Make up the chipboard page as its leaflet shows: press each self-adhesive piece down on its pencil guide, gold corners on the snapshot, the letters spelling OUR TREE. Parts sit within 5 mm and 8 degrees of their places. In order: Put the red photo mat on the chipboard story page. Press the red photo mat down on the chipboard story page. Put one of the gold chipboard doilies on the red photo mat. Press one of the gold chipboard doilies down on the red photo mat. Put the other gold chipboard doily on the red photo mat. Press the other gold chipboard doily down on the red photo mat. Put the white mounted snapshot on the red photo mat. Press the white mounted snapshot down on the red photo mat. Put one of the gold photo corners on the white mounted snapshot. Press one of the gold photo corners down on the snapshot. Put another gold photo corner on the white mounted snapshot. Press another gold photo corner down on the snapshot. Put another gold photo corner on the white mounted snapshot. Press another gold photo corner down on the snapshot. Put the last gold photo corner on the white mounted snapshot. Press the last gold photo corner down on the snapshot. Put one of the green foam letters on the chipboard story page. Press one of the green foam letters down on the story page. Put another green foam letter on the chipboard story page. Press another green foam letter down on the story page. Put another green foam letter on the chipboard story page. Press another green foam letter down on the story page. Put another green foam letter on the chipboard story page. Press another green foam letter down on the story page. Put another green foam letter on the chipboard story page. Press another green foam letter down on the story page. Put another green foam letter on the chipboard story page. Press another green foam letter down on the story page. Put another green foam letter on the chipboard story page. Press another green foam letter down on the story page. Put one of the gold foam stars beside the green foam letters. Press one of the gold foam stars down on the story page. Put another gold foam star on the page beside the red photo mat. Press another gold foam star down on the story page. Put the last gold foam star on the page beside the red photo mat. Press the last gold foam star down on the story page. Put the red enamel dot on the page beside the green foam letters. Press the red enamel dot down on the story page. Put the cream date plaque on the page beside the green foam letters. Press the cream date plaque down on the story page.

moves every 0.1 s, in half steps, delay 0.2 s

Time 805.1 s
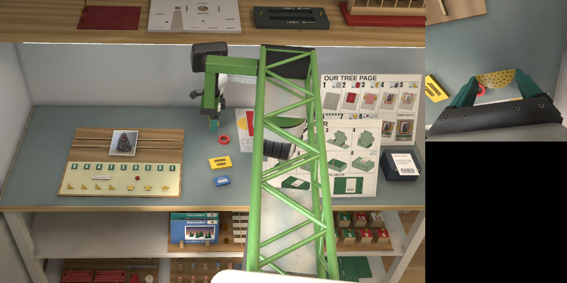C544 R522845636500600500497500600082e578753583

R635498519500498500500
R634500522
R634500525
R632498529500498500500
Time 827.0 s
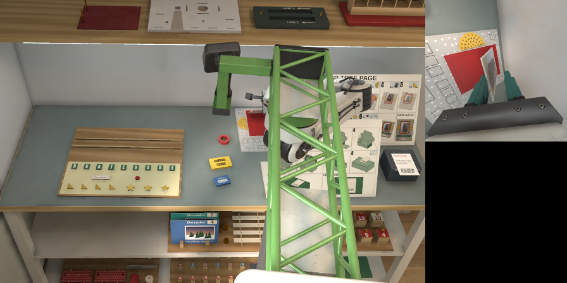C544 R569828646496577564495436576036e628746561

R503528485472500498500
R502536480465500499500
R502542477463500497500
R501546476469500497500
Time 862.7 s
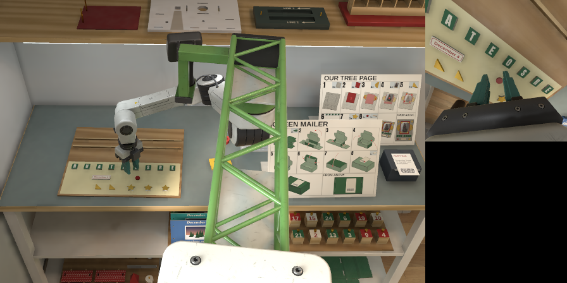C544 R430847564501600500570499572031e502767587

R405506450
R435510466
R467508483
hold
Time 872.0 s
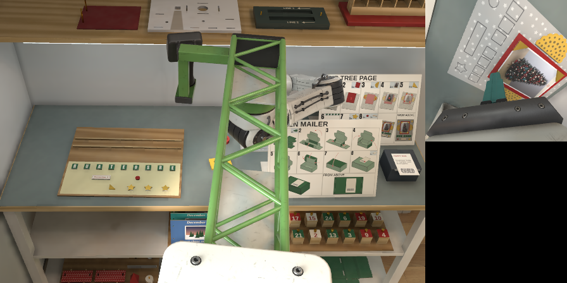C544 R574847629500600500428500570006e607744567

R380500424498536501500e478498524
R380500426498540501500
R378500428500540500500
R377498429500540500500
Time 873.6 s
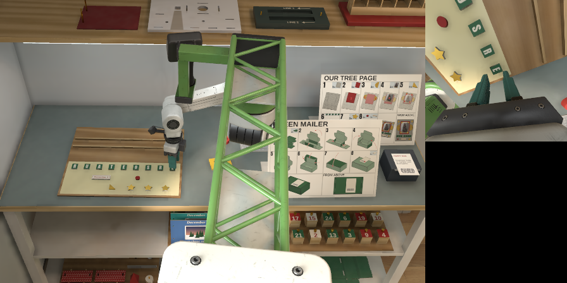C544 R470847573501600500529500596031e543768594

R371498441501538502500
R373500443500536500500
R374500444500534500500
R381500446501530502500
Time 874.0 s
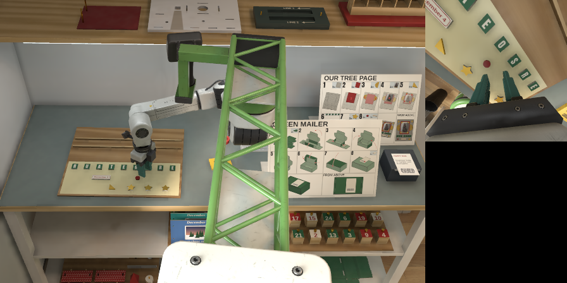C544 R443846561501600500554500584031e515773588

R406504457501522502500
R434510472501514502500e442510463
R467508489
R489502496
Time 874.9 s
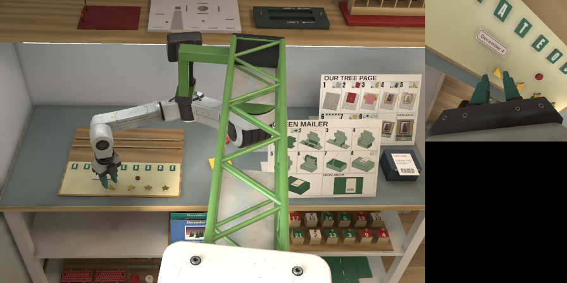C544 R418848550500600500570500571031e494776578

R500500503
hold
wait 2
R502514499
R502528499
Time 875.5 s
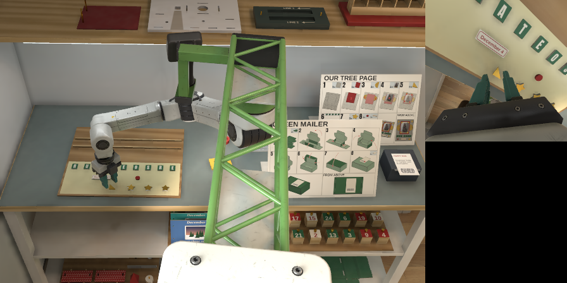C544 R418848551500600500570500571031e494776578

R502532499
R502524499
R502514499
hold
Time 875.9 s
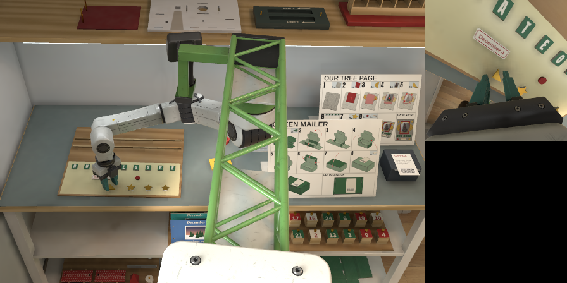C544 R418853551500600500570499571031e494778577

hold
R500500500500500500480
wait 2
R500498500
hold
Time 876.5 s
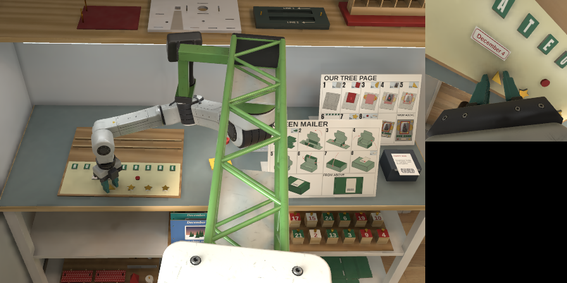C544 R418854550500600500570500571031e494778577

hold
hold
hold
hold
hold
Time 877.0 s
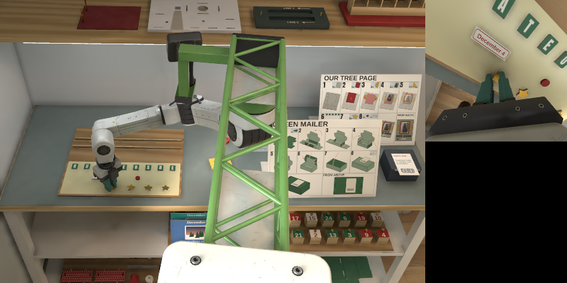C544 R418854550500600500570500571016e494778577

R500482500
R506462500
R538454507
R577456516
R607464524
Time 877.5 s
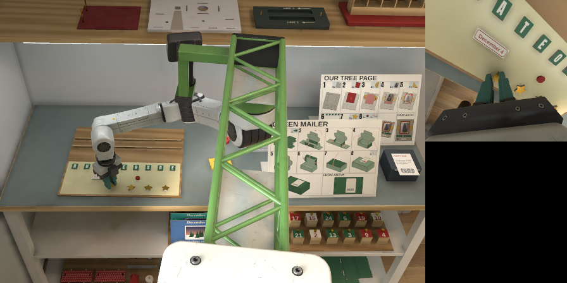C544 R421848551500600501570499571016e497776580

R624472526
R631478530
R632478535499500498500
R630478539
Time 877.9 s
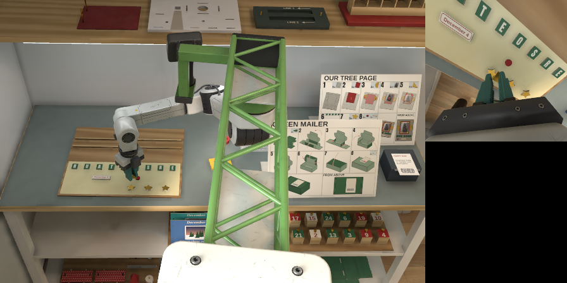C544 R445842556500600501570500571016e520774589

R630478542e641482511
R630478545
R628480546
R628480549
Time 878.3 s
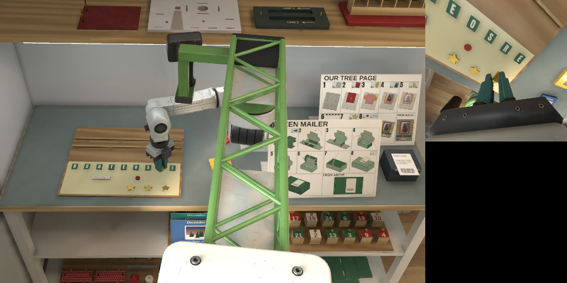C544 R472837565500600500570500571016e550770592

R625480551
R623480553
R623482555
R623482558
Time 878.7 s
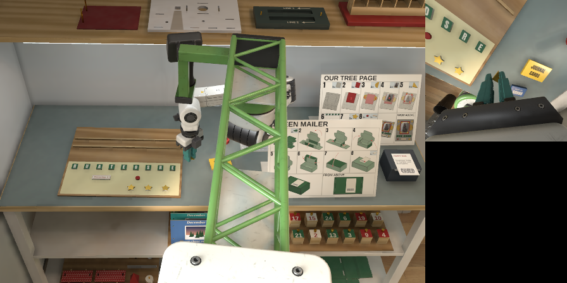C544 R499833575500600500570500571016e579760586

R621482559500500500500
R618482562
R618482565e584456426
R618482565e570464428
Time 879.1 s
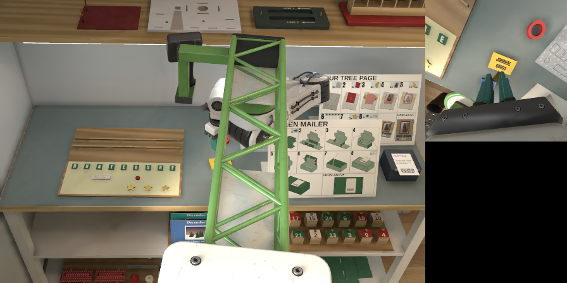C544 R524830587500600500570500571016e602748572

R617484566
R616484569
R615484570
R612484570
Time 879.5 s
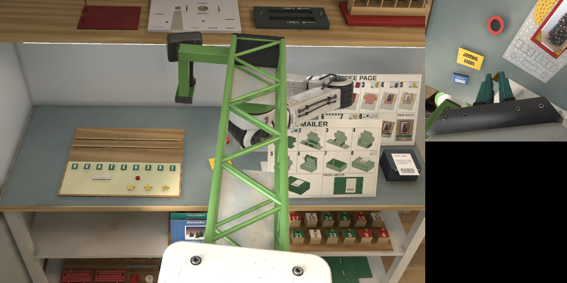C544 R549826601500600500571500571016e614741558

R605486568
R584488555
R558492537
R528496518
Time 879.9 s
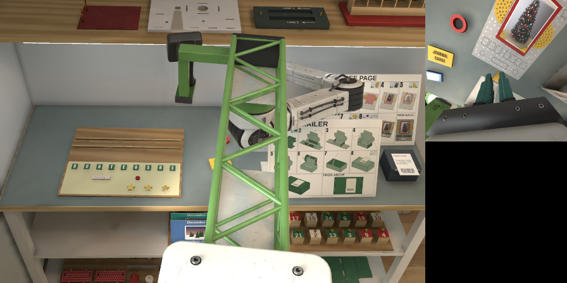C544 R571823614500600500571500571016e618738552

R510498505
hold
hold
hold
hold
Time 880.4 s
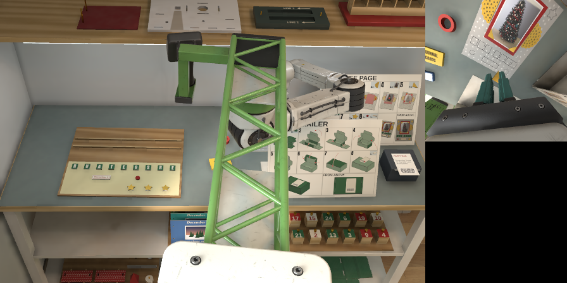C544 R575823616500600500570500571016e618738552

R499500498
hold
R499500498
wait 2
B500499500
B501491500
B503477500
B504466500
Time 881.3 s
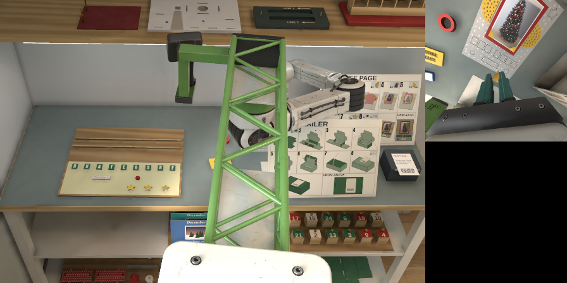C544 R576823616501600500570500571016e620738552

B504463500
B504469500
B503482500
hold
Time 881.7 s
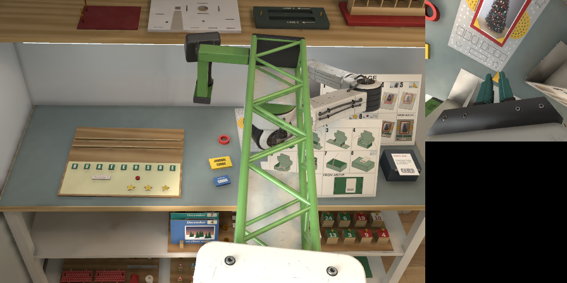C544 R591823617500600500570500571016e635738552

hold
hold
hold
hold
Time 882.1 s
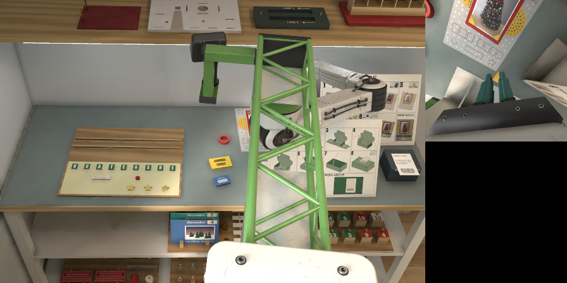C544 R592823617500600500570500571016e636738552

R498500501500502500500
R496504508500518500500
R494510518498536501500
R491514529498556501500
R489518536498568501500
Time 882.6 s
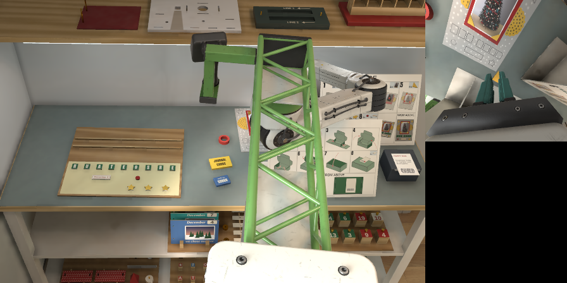C544 R592823618500600500576500565016e635739554

R487520540498574501500
R488520542498576501500
R488520542498578501500
R488520542500578503500
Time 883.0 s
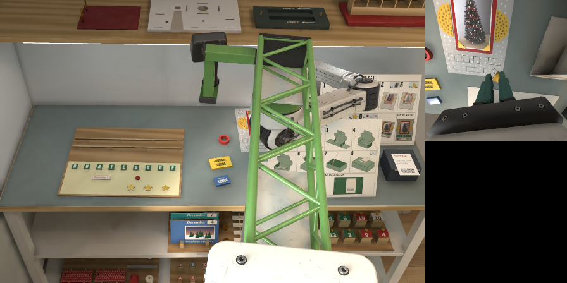C544 R590827626498600498598502521016e630743561

R487520540498578504500
R487520540497576503500
R487520540498576501500
R488520542498576501500
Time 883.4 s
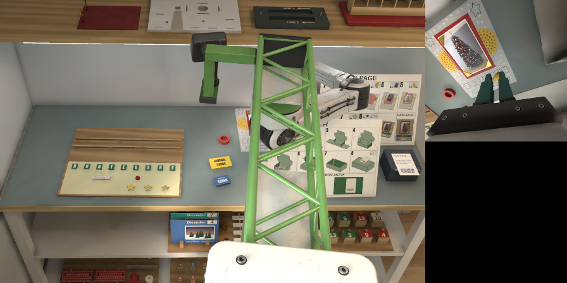C544 R587832634495600499594504465016e625748566

R488520542501578502500
R487520543501578502500
R488520542504576502500
R489520543504576502500
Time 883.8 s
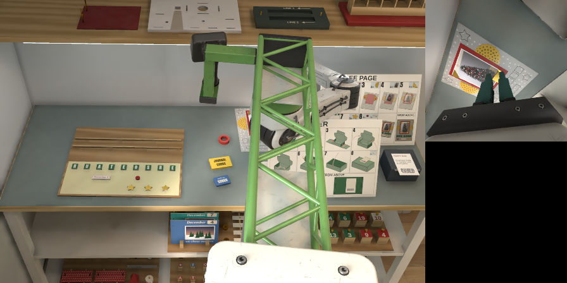C544 R584836643494600501561505421016e619752572

R488520542504578502500
R489518543503578503500
R491520542503578503500
R488520542501576502500
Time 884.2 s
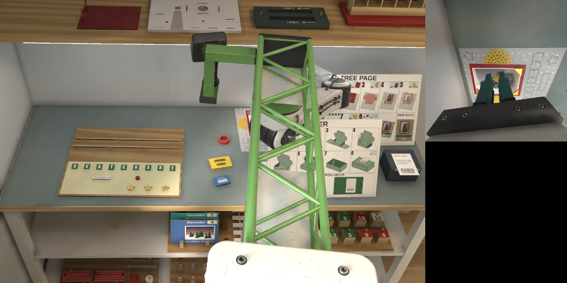C544 R582840652494600507509507401016e613755576

R488520542503576500500
R491520539503572500500
R495522531503558500500
R494520521501542502500
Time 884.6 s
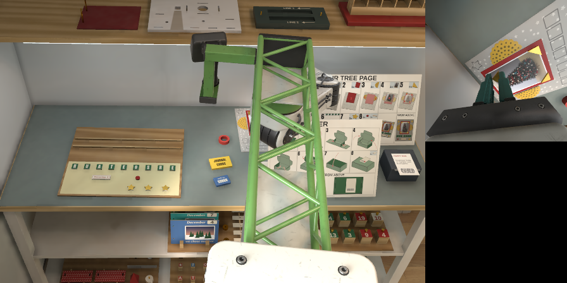C544 R580845661498599511455508411016e604758582

R496512511501522502500
hold
hold
hold
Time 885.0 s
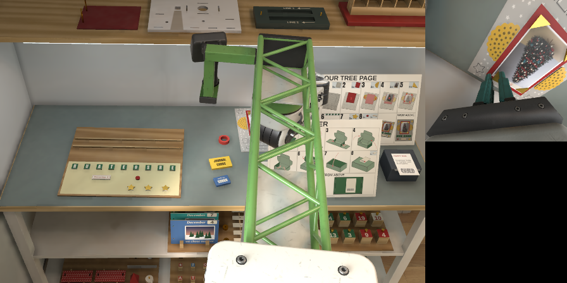C544 R579848665500599512434509426016e600760584

R498512507502500499500
R499524514504500499500
R496528511
R501520504503500500510
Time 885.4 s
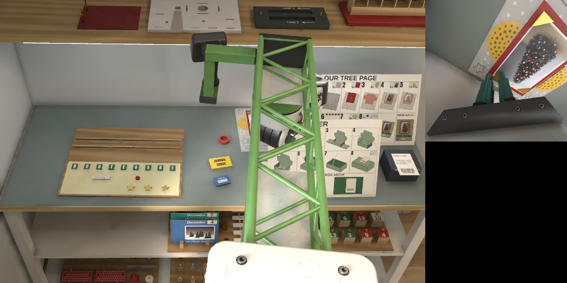C544 R579851667500599513434510426016e598762585

R498510501500500500506
R500504500500500500500
hold
hold
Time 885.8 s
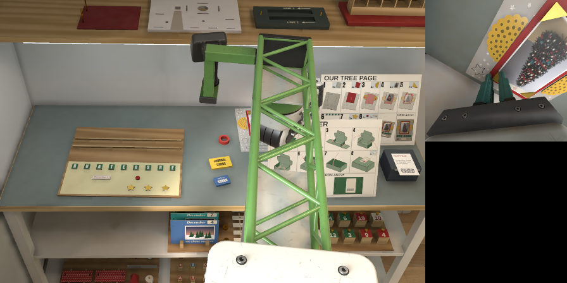C544 R579854667500599514434510426018e596764585

hold
hold
hold
R500494497496500501500
R501488492492500499500
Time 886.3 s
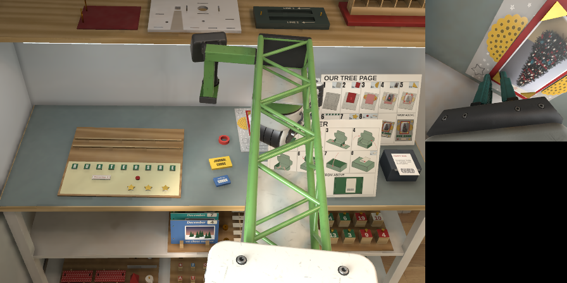C544 R579854667500599514434510426022e596764585

R500492484483500499500
R500500479477500498500
R500504484483500499500
R502500493493500501500
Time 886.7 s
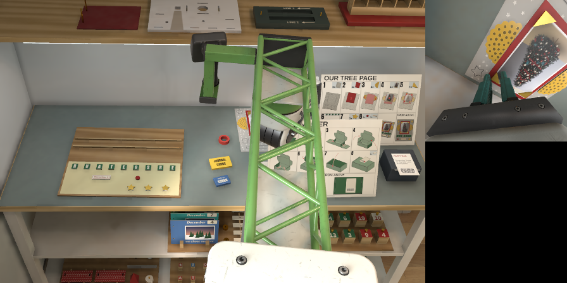C544 R579853665500600503434503425022e592763587

hold
R500500500500500500478
hold
hold
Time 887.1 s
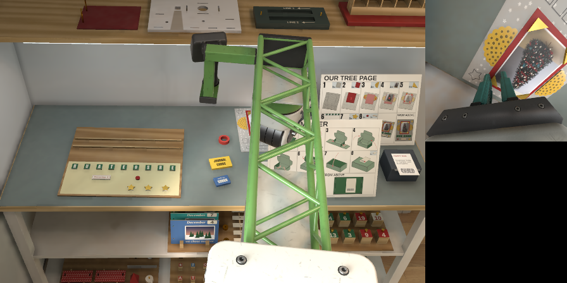C544 R579853664500600500434500425022e590764588

hold
hold
hold
hold
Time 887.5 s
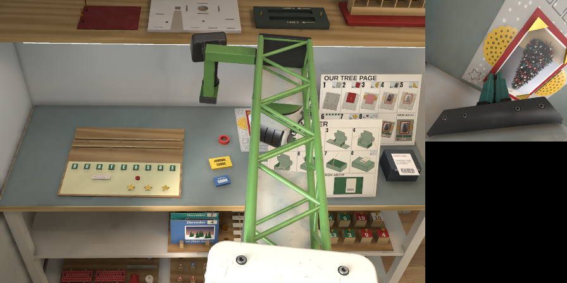C544 R579853664500600500434500425000e590764588

R500506500
R500514500
R499512498
hold
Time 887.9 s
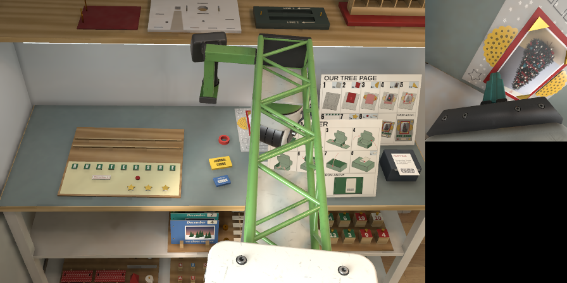C544 R579854664500600500434500425000e589764588

hold
R497482497500498500500
R492456491500492500540
R473450471500466500500
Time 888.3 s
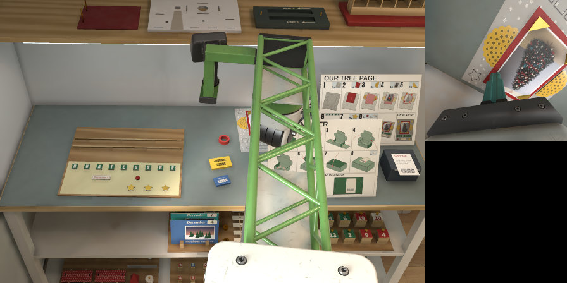C544 R579853664500600500434500425000e591763588

R449466446500440500500
R436484434500424500500
R433490431500420500500e537492479
R432492429498420501500e525494486
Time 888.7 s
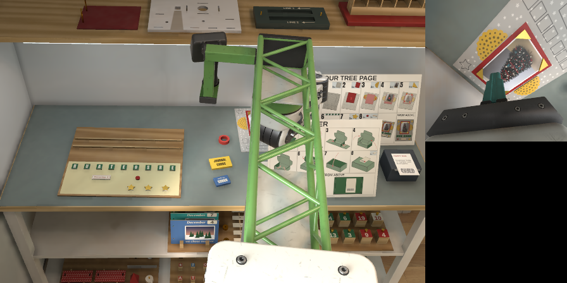C544 R570845655501600501466501406007e602757584

R432492429498420501500
R435492429498420501500
R432494429498420501500
R432494429500420500500
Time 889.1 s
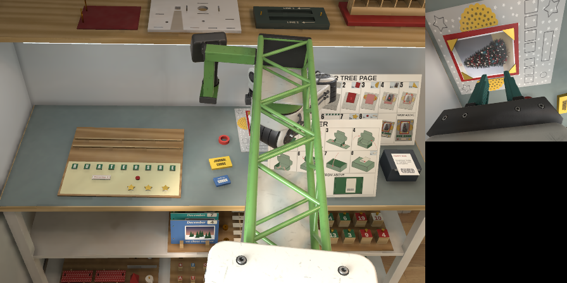C544 R556844640500600500524500403040e606755582

R433494431500420500500
R436494431499420498500
R439494434497424500500
R449494446498440501500
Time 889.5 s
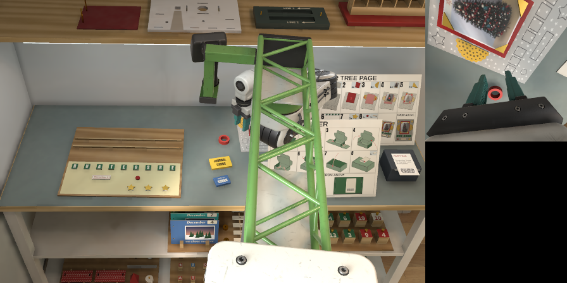C544 R542843625500600500574500432040e605752584

R465496462498458501500
R482498479500478500500
R494498492500492500500
hold
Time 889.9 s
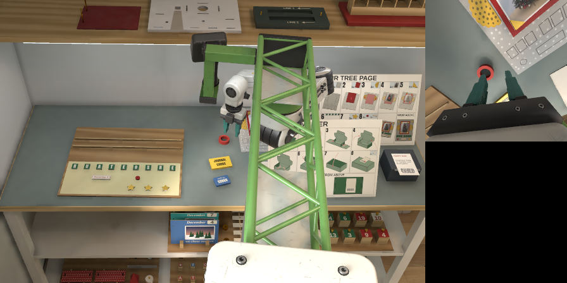C544 R534842617500600500592500460040e602751586

hold
hold
B496499500
B486498500
B477497500
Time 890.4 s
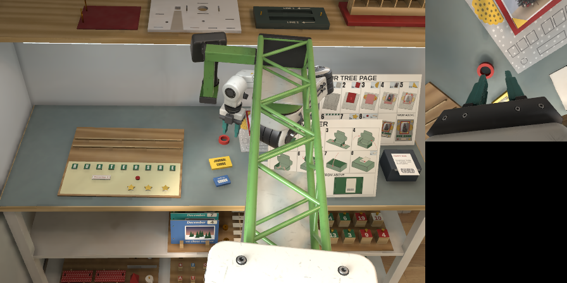C544 R533842617500600500592500461040e602751585

B477498500
B488499500
hold
hold
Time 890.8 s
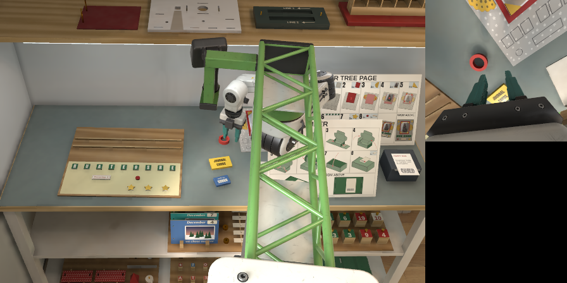C544 R534842608500600500592500461040e602751577

hold
hold
hold
R471500491500492500500
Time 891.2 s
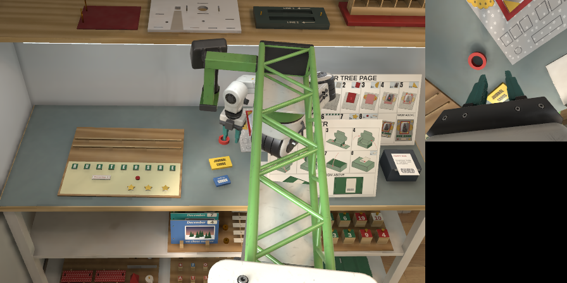C544 R534842608500600500592500461040e602751577

R438500482500482500500
R404500471500466500500
R386500465500450500500
R375500462500438500500
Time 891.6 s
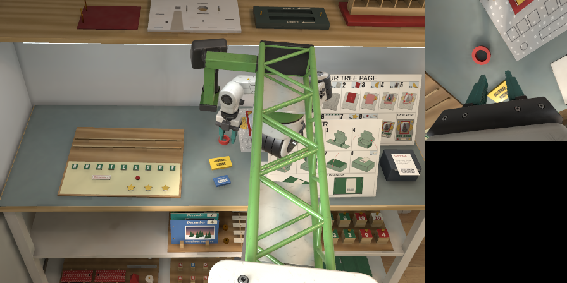C544 R525842606500600500595500469040e594752581

R373498461500430500500
R373498459501428502500
R374500457501426502500
R377500457500426500500
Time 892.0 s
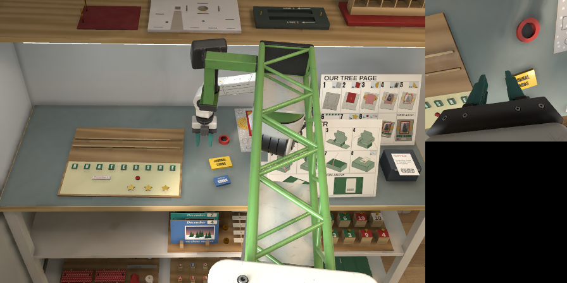C544 R499842598501600500599499515040e571753589

R380498458500424500500
R383498458498424501500
R388500458498424501500
R393500460501424502500
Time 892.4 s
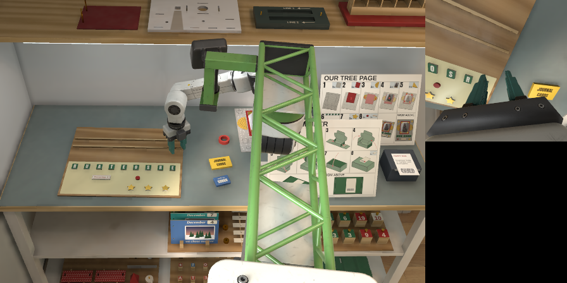C544 R473842590501600500577499564040e546753590

R398498463501424502500
R405498465500426500500
R416504466498430501500
R440520475500450503500
